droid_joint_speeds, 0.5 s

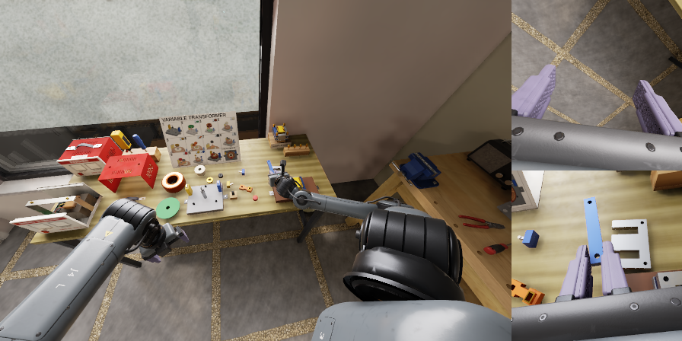R joints -30 43 3 110 24 -53 -127, 408 -574 953, 57 -59 -57, -72 -69 0, 16. L joints 97 -5 -119 67 -65 18 -35, 533 -39 1030, 0 -1 -100, -33 -94 1, 94. Torso joints 545. Base. Head -58 52. Camera 200 -64 1671, 33 -52 -79, -85 -53 0

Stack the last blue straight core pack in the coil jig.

[-0.55, -0.01, -0.17, 0.47, 0.89, 0.06, -0.41, 1.00, 0.00, 0.00, 0.00, 0.01, 0.00, 0.00, 0.00, 0.00, -0.001, 0.000, 0.000, 0.000, 0.00, 0.00]
